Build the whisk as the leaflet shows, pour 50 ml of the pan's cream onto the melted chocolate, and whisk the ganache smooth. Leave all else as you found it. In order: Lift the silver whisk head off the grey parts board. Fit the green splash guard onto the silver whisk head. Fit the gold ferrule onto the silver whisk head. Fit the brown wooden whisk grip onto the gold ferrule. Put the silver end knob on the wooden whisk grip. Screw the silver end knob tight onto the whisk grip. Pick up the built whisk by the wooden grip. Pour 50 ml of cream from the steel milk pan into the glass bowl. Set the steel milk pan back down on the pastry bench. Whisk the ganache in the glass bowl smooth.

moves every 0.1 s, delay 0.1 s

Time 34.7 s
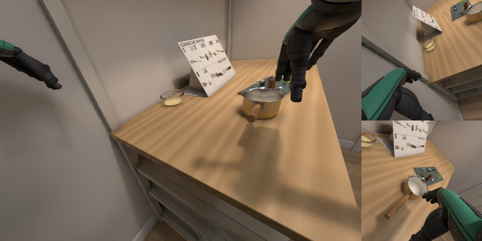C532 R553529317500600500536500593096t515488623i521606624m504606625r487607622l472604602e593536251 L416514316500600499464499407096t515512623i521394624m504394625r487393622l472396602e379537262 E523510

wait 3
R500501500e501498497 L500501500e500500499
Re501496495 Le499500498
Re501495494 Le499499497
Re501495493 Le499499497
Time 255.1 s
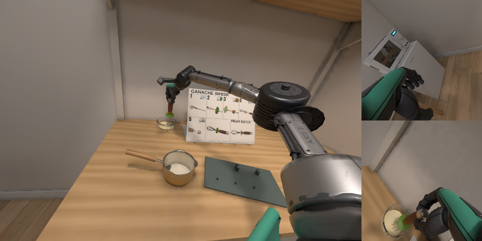C527 R496560425499596527457475587017t515530624i523561625m506562625r490543556l478542550e556523325 L361569196484599503577514438060t515491625i521416625m504415625r488415622l473413609e427589142 E462518

R470499492
R483498472e513489496
R509497471e532487494
R529498483
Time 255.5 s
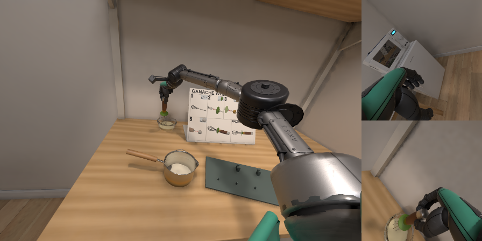C527 R486560421499596527457475587016t515529624i524561625m506562625r490543556l478542550e559520325 L361570196485599503577514438060t515491625i521416625m504415625r488415622l473413609e428589142 E462518

R529501507
R517500527
R492500528
R473499517
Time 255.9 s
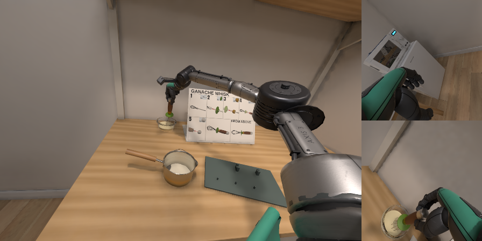C527 R496560425499596527457475587016t515529624i524561625m506562625r490543556l478542550e556523325 L361569196484599503577514438060t515491625i521416625m504415625r488415622l473413609e427588142 E462518

R470498493
R483498473e510487497
R509498471e533489495
R529499482e540501495
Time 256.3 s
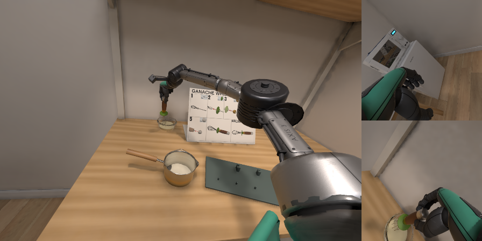C527 R486560421499596527457475587016t515529624i524561625m506562625r490543556l478542550e558520324 L361569196485599503577514438060t515491625i521416625m504415625r488415622l473413609e428588142 E462518

R530500506e521509499
R517500527
R492501529
R472500517
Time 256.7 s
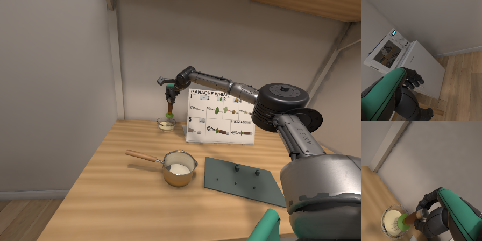C527 R495561425499596527457475587016t515529624i524561625m506562625r490543556l478542550e556524326 L361570196484599503577514438060t515491625i521416625m504415625r488415622l473413609e427589142 E462518

R470498493
R483498473
R509497471e534489494
R529499482e539495493
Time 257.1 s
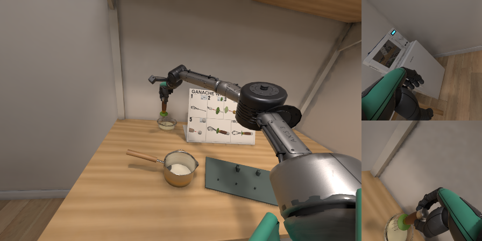C527 R486560421499596527457475587016t515529624i524561625m506562625r490543556l478542550e559522325 L361570196485599503577514438060t515491625i521416625m504415625r488415622l473413609e428589142 E462518

R530500506e518502498
R517500526e489505504
R492501528
R472499518
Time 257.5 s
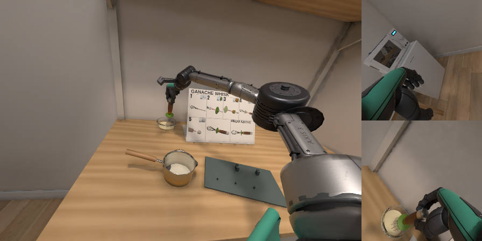C527 R496560425499596527457475587016t515529624i524561625m506562625r490543556l478542550e557523325 L361569196484599503577514438060t515491625i521416625m504415625r488415622l473413609e427588142 E462518

R470498493
R483498472
R509497471
R528498483e537494493
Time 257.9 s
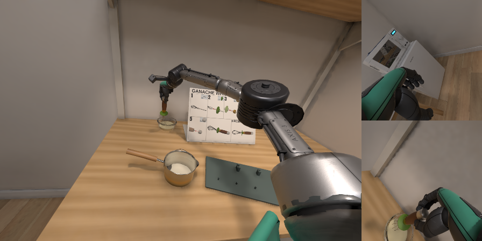C527 R486560420499596527457475587016t515529624i524561625m506562625r490543556l478542550e559521325 L362569196485599503577514438060t515491625i521416625m504415625r488415622l473413609e428588142 E462518

R529500506
R517501526
R493502529
R473500518
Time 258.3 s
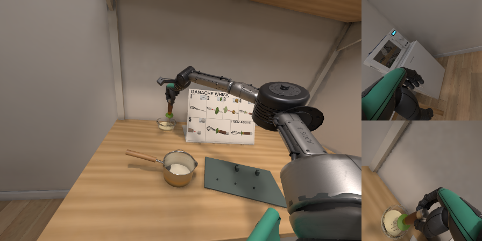C527 R495561425499596527457475587016t515529624i524561625m506562625r490543556l478542550e556524326 L361570196484599503577514438060t515491625i521416625m504415625r488415622l473413609e427589143 E462518

R470498493
R482498472
R509497471e533486493
R529498482e538493493
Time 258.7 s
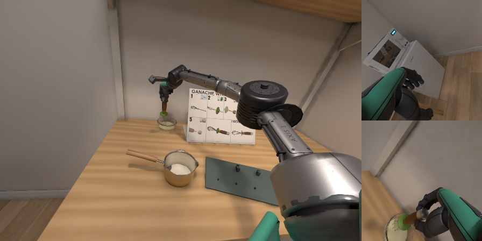C527 R486561421499596527457475587016t515529624i524561625m506562625r490543556l478542550e558521325 L361570196485599503577514438060t515491625i521416625m504415625r488415622l473413609e428589142 E462518

R529500506
R517500527
R492501529
R472499517
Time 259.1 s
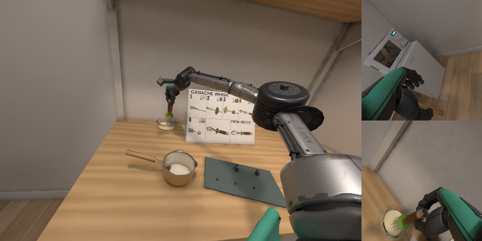C527 R495561425499596527457475587016t515529624i524561625m506562625r490543556l478542550e556523326 L361570196484599503577514438060t515491625i521416625m504415625r488415622l473413609e427589142 E462518

R470498493
R483498473e512487495
R509498471e534489494
R528499482e540502495
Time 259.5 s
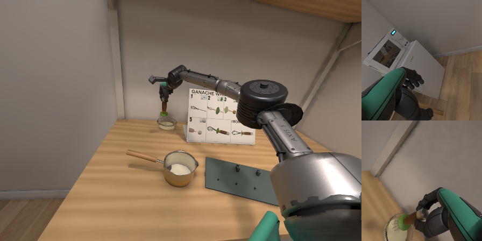C527 R486560421499596527457475587016t515529624i524561625m506562625r490543556l478542550e558520325 L361570196485599503577514438060t515491625i521416625m504415625r488415622l473413609e428589142 E462518

R525499504
R511500522
R495500516
R487499502
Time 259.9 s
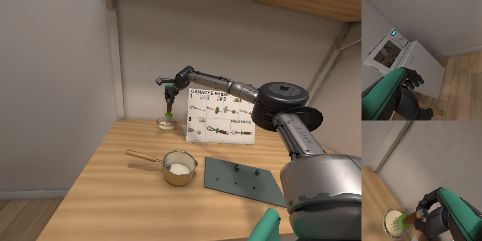C527 R494560424499596527457475587016t515529624i524561625m506562625r490543556l478542550e559523325 L361569196484599503577514438060t515491625i521416625m504415625r488415622l473413609e427589142 E462518

R491498496
hold
hold
hold
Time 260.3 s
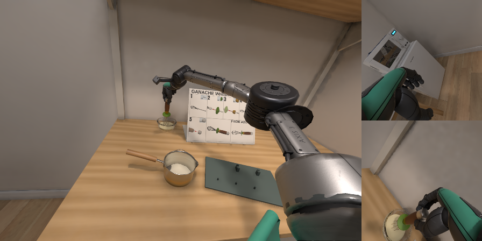C527 R491560423499596527457475587016t515529624i524561625m506562625r490543556l478542550e558523325 L361569196484599503577514438060t515491625i521416625m504415625r488415622l473413609e427589142 E462518

hold
hold
hold
hold
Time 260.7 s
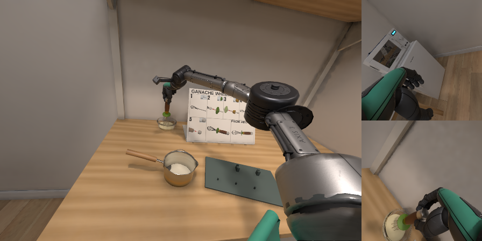C527 R491560423499596527457475587016t515529624i524561625m506562625r490543556l478542550e558523325 L361569196485599503577514438060t515491625i521416625m504415625r488415622l473413609e427589142 E462518

R500496500
R500493500
R499489499500500499500
R498488499500500498500
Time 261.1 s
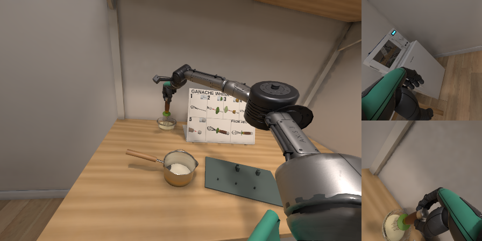C527 R491559423499596527457475587016t515529624i524561625m506562625r490543556l478542550e557522325 L361569196485599503577514438060t515491625i521416625m504415625r488415622l473413609e427589142 E462518

R493489498501499495500
R487492498501497491500
R480495497501496487500
R475498495501495484500
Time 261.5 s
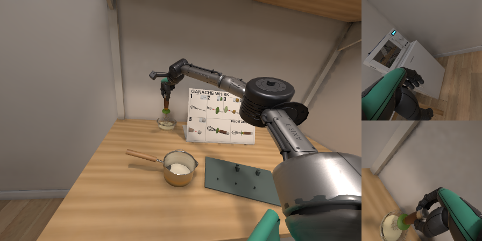C527 R487555422508596528452479585016t515529624i524561625m506562625r490543556l478542550e549520325 L361569196484599503577514438060t515491625i521416625m504415625r488415622l473413609e427589142 E462518

R473502492502494482500
R474504490504494482500
R475506487505494483500
R475508484506494484500e479496495
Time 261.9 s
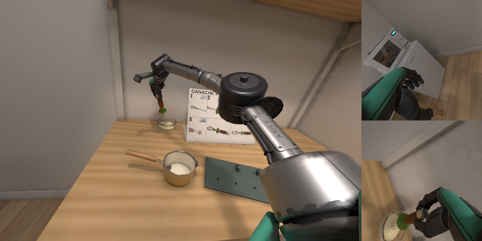C527 R477556419530590533441490580016t515529624i524561625m506562625r490543556l478542550e535520323 L361570196485599503577514438060t515491625i521416625m504415625r488415622l473413609e427589142 E462518

R477511483507495485500e484498495
R479513484507496486500e485502496
R482518485507496487500e488505498
R485519486509497488500e490507500
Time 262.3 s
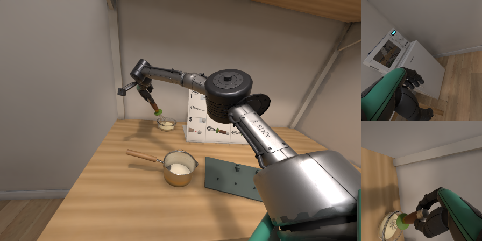C527 R468561412546577544434496575016t515529624i524561625m506562625r490543556l478542550e528520322 L361569196485599503577514438060t515491625i521416625m504415625r488415622l473413609e427589142 E462518

R487521486509498489500e491510500
R487522486509499490500e488514500
R488523487508499491500e489516500
R488521489506499493500
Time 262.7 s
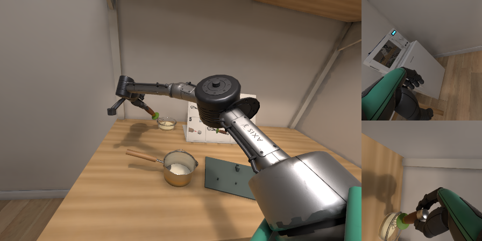C527 R462570407556562555431497573016t515529624i524561625m506562625r490543556l478542550e524526322 L361569196485599503577514438060t515491625i521416625m504415625r488415622l473413609e427588142 E462518

R490520490503500496500
R492520491
R492519492
R492520493
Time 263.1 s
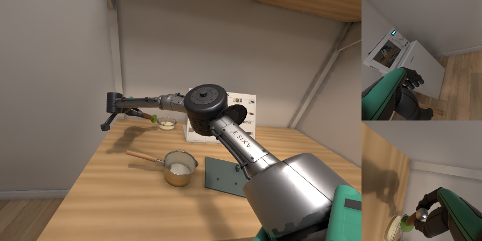C527 R458579403559557557431498573016t515529624i524561625m506562625r490543556l478542550e519531321 L361569196485599503577514438060t515491625i521416625m504415625r488415622l473413609e427589142 E462518

R493519493500500500500
R493519493
R495518495
R496517496
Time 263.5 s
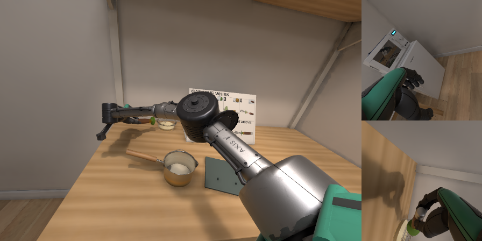C527 R455587400559557558431498573017t515529624i524561625m506562624r490543556l478542550e516535320 L361569196485599503577514438060t515491625i521416625m504415625r488415622l473413609e427589142 E462518

R498516498
R499516499
R500516499
R500516499
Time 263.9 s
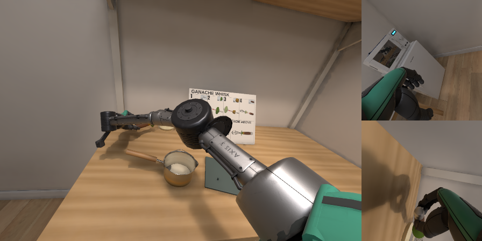C527 R454595400559556558431498573017t515529624i524561625m506562624r490543556l478542550e514540319 L361569196485599503577514438060t515491625i521416625m504415625r488415622l473413609e427589142 E462518

R499516499
R499516499
R500512500
R500509500
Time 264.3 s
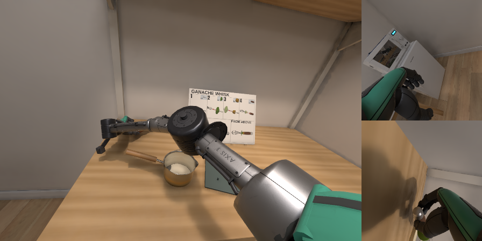C527 R454602399559556558431498573017t515528624i524561625m506561624r490543556l478542550e513544318 L361570196485599503577514438060t515491625i521416625m504415625r488415622l473413609e427589142 E462518

R500505500t504522492m501492497
hold
hold
Rt503523492m500494498
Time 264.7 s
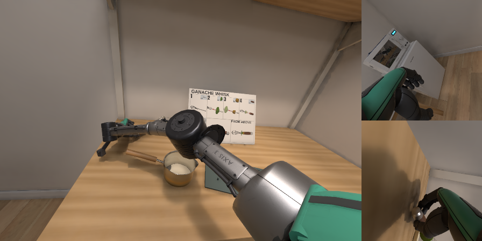C527 R454604400559556558431498572018t516528624i524561625m507561623r490543556l478542550e512545318 L361569196485599503577514438060t515491625i521416625m504415625r488415622l473413609e427589142 E462518

hold
R500501500
R500502500
hold
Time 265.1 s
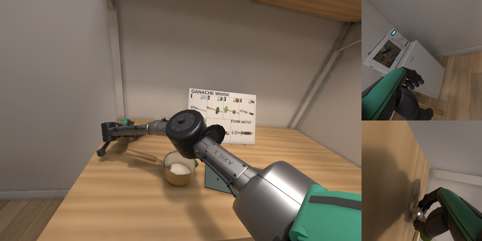C527 R454604400559556558431498573018t515528624i524561625m507561623r490543556l478542550e512545318 L361569196485599503577514438060t515491625i521416625m504415625r488415622l473413609e427589142 E462518

hold
Rt503518495i498490497m500495499
Rt501506499i499497499m500498500
Rt500499500i500501500m500501500
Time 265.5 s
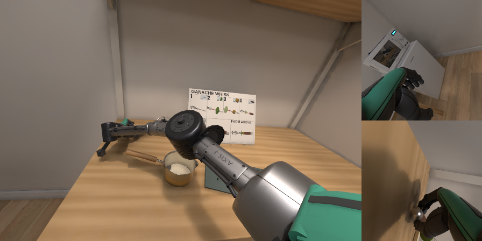C527 R454604400559556558431498573018t515528624i524562625m507562624r490543556l478542550e512545318 L361570196485599503577514438060t515491625i521416625m504415625r488415622l473413609e427589143 E462518

Rt500499500i500501500
Rt500499500i500502500m500501500
Rt501498500i500502500m500502500
Rt501495500i500507500m500506500r500499502l500499501
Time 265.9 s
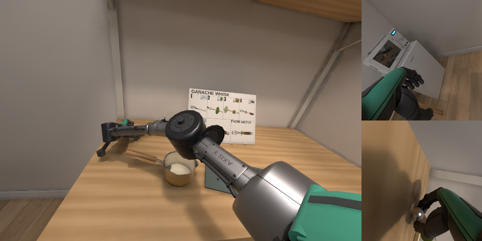C527 R454604400559557557431498573023t515525624i524563625m507564624r490543556l478542550e512545318 L361570196485599503577514438060t515491625i521416625m504415625r488415622l473413609e427589142 E462518

Rt500490500i500512500m500513501l501497503
Rt500492500i500512500m499511501r500499505l500499504
Rl501498504
Rt500499500r500499507l501499506
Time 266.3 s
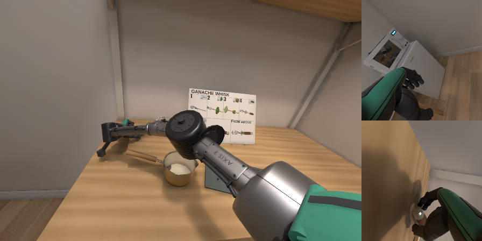C527 R454604400559557557431498573044t515517624i524576626m507576625r490541559l478540554e512545318 L361569196485599503577514438060t515491625i521416625m504415625r488415622l473413609e427589142 E462518

Rr500499505l501499504
Rr500499503
Rr500500502l500500501
hold
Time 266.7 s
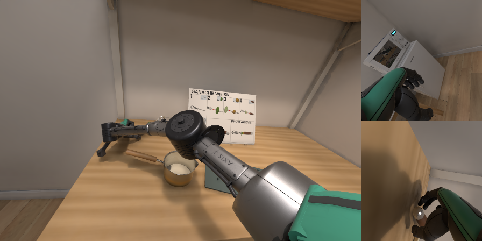C527 R454604400559557557431498573046t515516624i524577625m506577625r490540565l479539559e512545318 L361569196485599503577514438060t515491625i521416625m504415625r488415622l473413609e427589142 E462518

Rr500500501
hold
R500499499
R499495498
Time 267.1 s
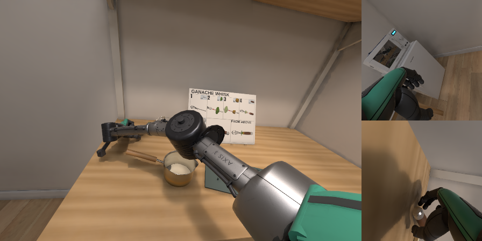C527 R454604400559557557431498573046t515516624i524577625m506577625r490540566l479539559e512545318 L361569196485599503577514438060t515491625i521416625m504415625r488415622l473413609e427589142 E462518

R499490498
R497485497
R496480495
R497474489502500499500
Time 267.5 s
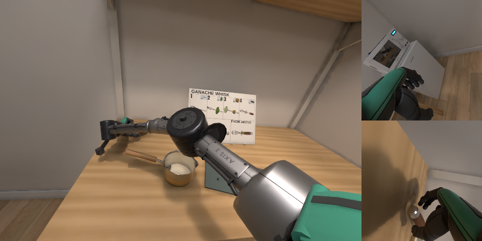C527 R452599398559557558431498572045t515516624i524577625m506577625r490540566l479539559e513542319 L361569196485599503577514438060t515491625i521416625m504415625r488415622l473413609e427589142 E462518

R498470484503500497500
R499465477504500495500
R500461471505500494500
R501459468506501494500
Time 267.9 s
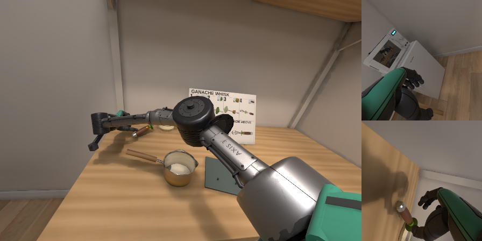C527 R452585390561551561431498572045t515516624i524578625m506577625r490540566l479539559e517532320 L361569196485599503577514438060t515491625i521416625m504415625r488415622l473413609e427589142 E462518

R501458467506501493500e502472495
R501458467506501493500e500472493
R501460468506501493500e500477493
R501468473504501494500e500482494
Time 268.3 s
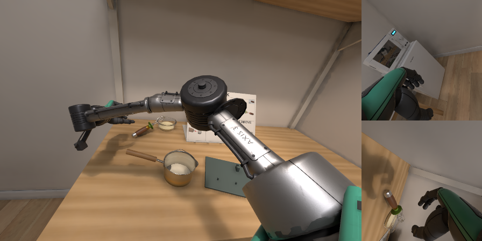C527 R452567376565539565431497572045t515516624i524578625m506577625r490540566l479539559e518521318 L361569196485599503577514438060t515491625i521416625m504415625r488415622l473413609e427588142 E462518

R501476480503501496500e498486494
R501488490e498494497
R500494497e499496498
hold
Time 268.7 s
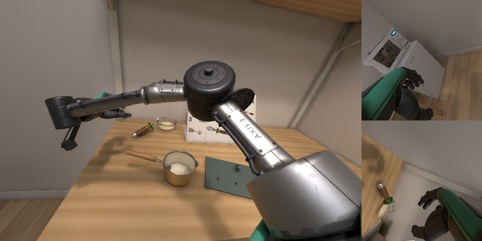C527 R453558369567534566431497572045t515516624i524578625m506577625r490540566l479539559e518517316 L361570196485599503577514438060t515491625i521416625m504415625r488415622l473413609e427589143 E462518

hold
hold
hold
hold
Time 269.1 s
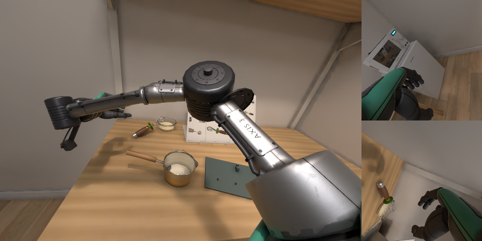C527 R453559369568534566431498572045t515516624i524578625m506577625r490540566l479539559e518517316 L361570196485599503577514438060t515491625i521416625m504415625r488415622l473413609e428589143 E462518

hold
hold
hold
hold
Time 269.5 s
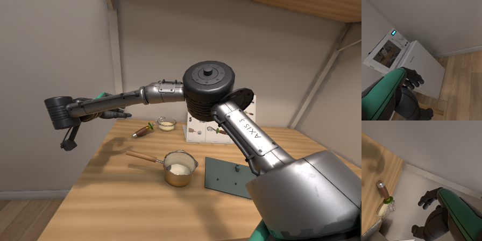C527 R453559369568534566431498572045t515516624i524578625m506577625r490540566l479539559e518517316 L361570196485599503577514438060t515491625i521416625m504415625r488415622l473413609e428589143 E462518

hold
hold
hold
hold
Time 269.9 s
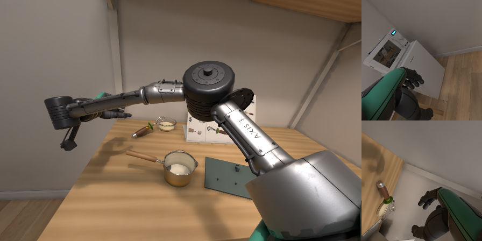C527 R453559369568534566431498572045t515516624i524578625m506577625r490540566l479539559e518517316 L361570196485599503577514438060t515491625i521416625m504415625r488415622l473413609e427589142 E462518

hold
hold
hold
hold
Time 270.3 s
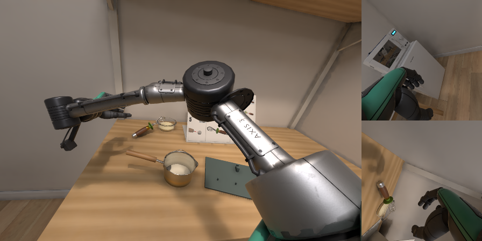C527 R453559369568534566431498572045t515516624i524578625m506577625r490540566l479539559e518517316 L361570196485599503577514438060t515491625i521416625m504415625r488415622l473413609e427589142 E462518

done
